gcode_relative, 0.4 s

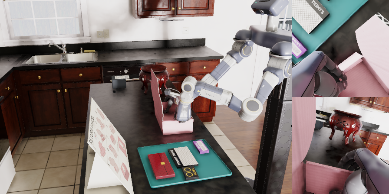R 586 -148 41, 41 -37 -83, -15 -93 34, 60, tips 15 8 124, 21 80 125, 4 84 125, -13 83 122, -27 85 110. L 584 129 94, 7 -77 -64, -8 -64 76, 0, tips 17 -38 123, 21 -49 125, 5 -39 119, -11 -44 118, -28 -53 109. Base. Camera 908 1425 750, -11 -92 -37, -99 13 -2

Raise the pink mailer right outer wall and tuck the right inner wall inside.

T1 G91 G1 X0.4 Y0.0 Z-8.7 A0.0 B0.0 C0.0 S46.9
T1 M100 (thumb) -0.5 -8.3 0.5
T1 M100 (index) 0.0 3.0 0.0
T1 M100 (middle) 0.0 -0.9 0.0
T1 M100 (ring) 0.0 1.2 0.0
T1 M100 (little) 0.0 0.9 0.0
